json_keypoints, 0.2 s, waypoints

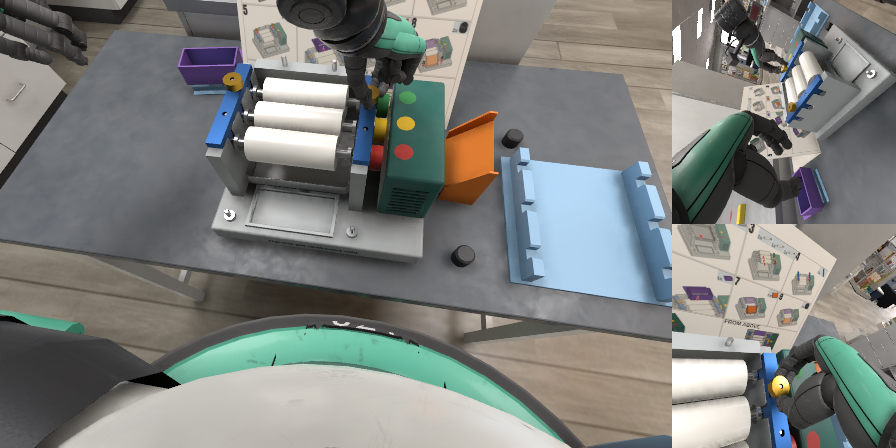R 449 18 995, 1 -1 -100, 83 -55 2, 15, tips 7 33 122, 22 64 124, 8 63 123, -10 43 56, -22 41 51. L 390 404 1061, 49 -7 -87, -13 98 -15, 37, tips 15 -21 124, 23 -73 126, 6 -73 125, -10 -40 66, -22 -39 60. Base. Head 9 60. Camera 106 10 1299, 41 8 -91, 15 -99 -1
{"right": {"points": [447.7, 19.2, 1115.3, 434.4, 27.4, 995.0, 463.9, 7.7, 995.6], "thumb": [6.9, 32.8, 121.9], "index": [22.3, 63.5, 124.2], "middle": [7.6, 63.1, 123.3], "ring": [-10.2, 43.0, 55.7], "little": [-21.8, 41.4, 51.1]}, "left": {"points": [332.0, 412.6, 1166.0, 386.5, 431.8, 1057.1, 394.0, 376.3, 1065.8], "thumb": [14.8, -21.1, 124.3], "index": [23.5, -72.7, 125.6], "middle": [6.2, -72.8, 125.2], "ring": [-10.1, -39.9, 66.1], "little": [-21.7, -39.1, 59.9]}, "base": [0.0, 0.0, 0.000], "head": [0.152, 1.047]}

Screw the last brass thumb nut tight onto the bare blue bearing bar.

{"right": {"points": [449.6, 18.6, 1116.1, 442.6, 23.9, 996.0, 458.4, 11.6, 996.2], "thumb": [28.2, 71.2, 100.4], "index": [20.0, 42.3, 115.4], "middle": [5.5, 49.6, 117.0], "ring": [-10.6, 42.4, 56.0], "little": [-21.2, 40.8, 51.5]}, "left": {"points": [332.0, 412.0, 1165.3, 386.4, 431.5, 1056.3, 393.9, 375.5, 1065.1], "thumb": [15.3, -20.8, 124.1], "index": [23.5, -73.1, 125.6], "middle": [6.3, -73.3, 125.0], "ring": [-10.2, -39.4, 64.8], "little": [-21.1, -39.0, 58.9]}}
